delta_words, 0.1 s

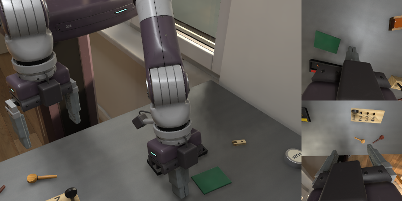R -193 385 456, 0 100 -1, -73 0 -69, 94. L 60 498 401, 14 97 -19, -81 0 -58, 1. Camera 513, 0 58 82, 100 0 0

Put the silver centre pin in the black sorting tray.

R right 0 L up 1 away 1 tipaway 0 open 3
